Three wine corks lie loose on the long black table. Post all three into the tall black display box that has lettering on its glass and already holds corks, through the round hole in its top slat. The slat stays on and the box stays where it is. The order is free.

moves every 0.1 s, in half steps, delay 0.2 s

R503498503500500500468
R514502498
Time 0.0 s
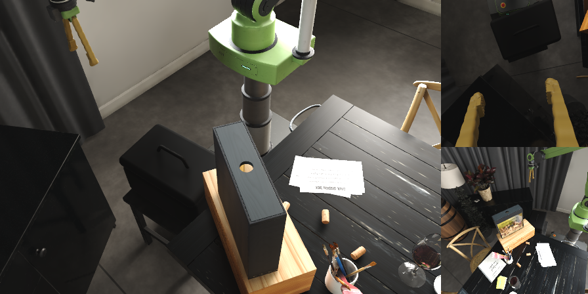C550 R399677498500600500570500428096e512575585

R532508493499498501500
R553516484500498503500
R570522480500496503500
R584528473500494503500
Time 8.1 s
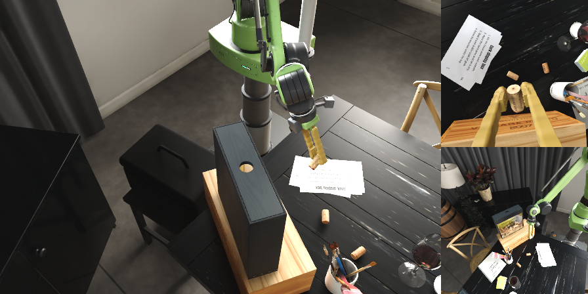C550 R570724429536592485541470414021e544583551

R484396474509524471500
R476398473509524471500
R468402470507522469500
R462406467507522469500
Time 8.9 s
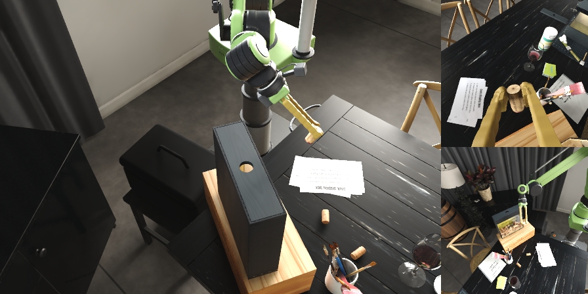C550 R559681416566572480497476403021e535579561

R422444452506524471500
R415452450504524469500
R410464451504522469500
R409476453504520469500
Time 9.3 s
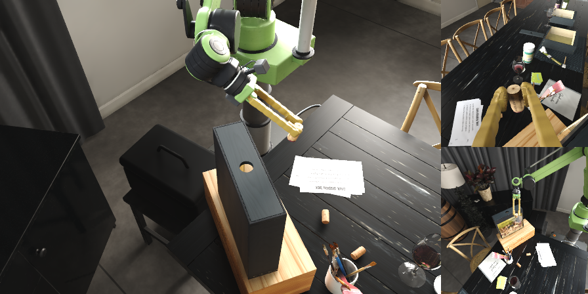C550 R543668406576558472476484404021e529581557

R415488453504518472500
R424498461503516476500
R444504470501512483500
R460506479501508489500
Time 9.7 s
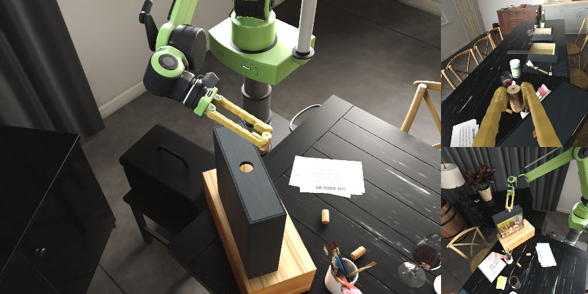C550 R525664396582543463462494408021e519586548

R481504490502504493500
R496500498500502497500
hold
hold
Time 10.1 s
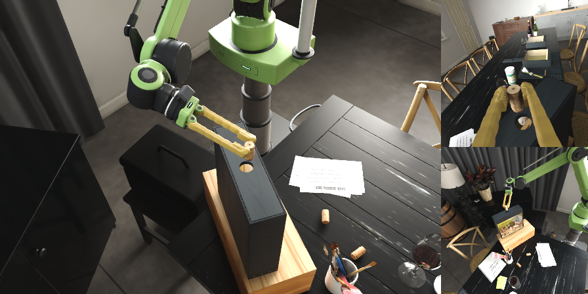C550 R516665391584535459456500410021e514591543

R499510501
R494522503499500501500
R494526503
R499526501
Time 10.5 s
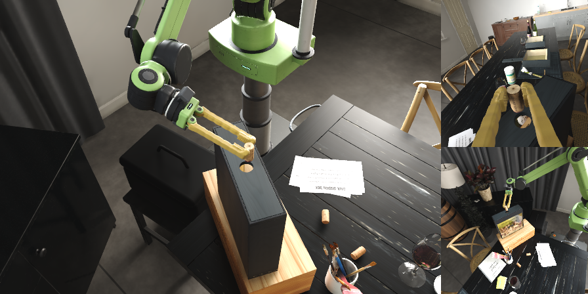C550 R515666391584535458455499410021e514591543

R501524501
R501520501
R501518501
R501516501
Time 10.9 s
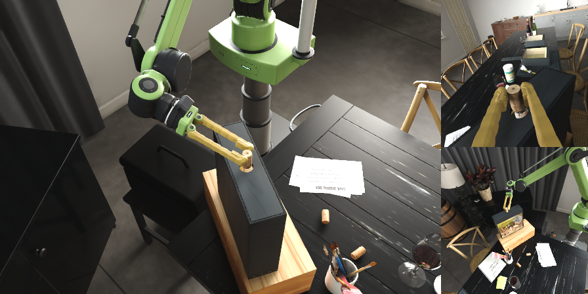C550 R514672391584535458455499411021e512592541

R501512501
R501508501
R501504501
hold
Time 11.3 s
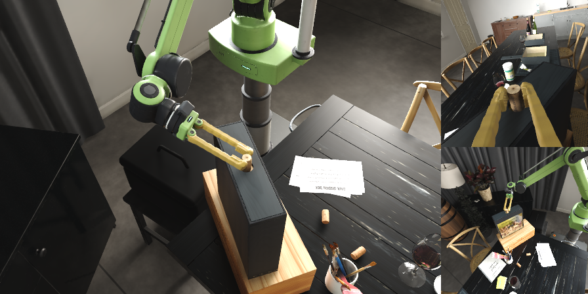C550 R514676391584535458455499411021e512594539

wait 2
R503498500500500500540
R504496502500500500540
R503496503500500500540
R501496501500500500540
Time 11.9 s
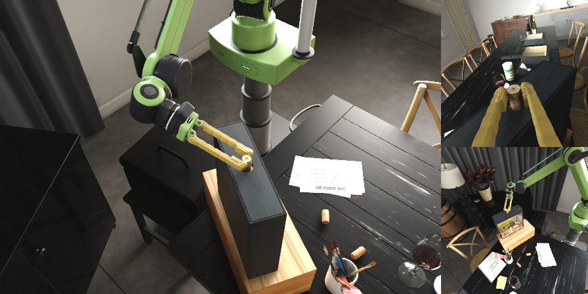C550 R514677391584535458455499410021e512594539

R501498501500500500538
hold
hold
hold
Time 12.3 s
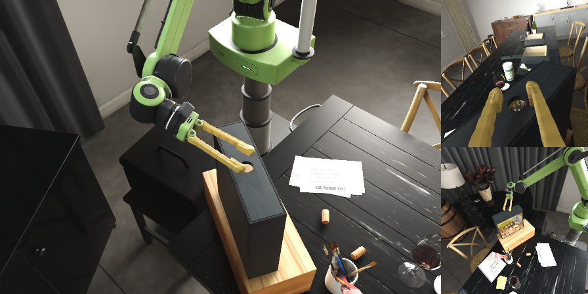C550 R514677391584535458455499410043e512594539

hold
hold
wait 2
R515482502501496507500
R534468505504494513500
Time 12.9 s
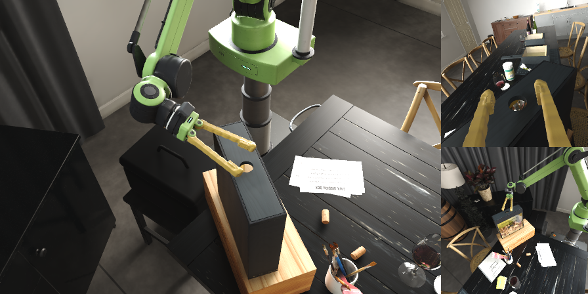C550 R514677391584535458455499410064e512594539

R561464507505490517500
R582472510506486522500
R597486512507482526500
R607498514506478530500
